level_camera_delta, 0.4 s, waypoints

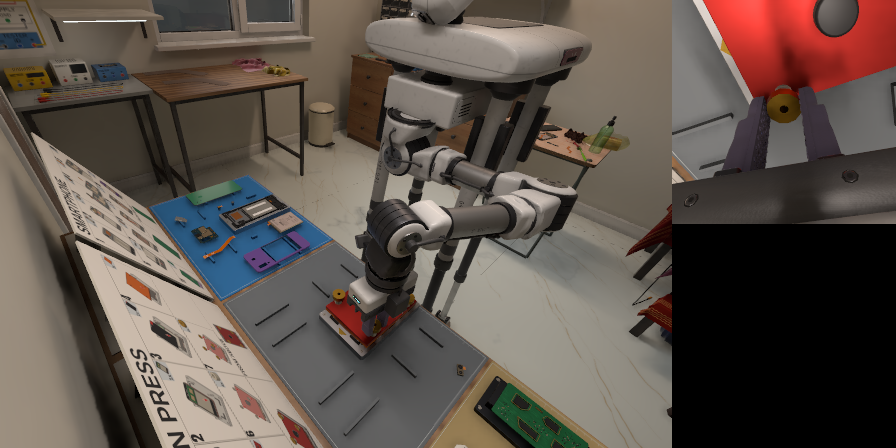R 104 492 346, 1 100 0, 82 0 58, 25. Base. Camera 556, 4 61 79, 100 -7 0

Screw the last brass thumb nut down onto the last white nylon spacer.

R500500500501601500494 B500500500
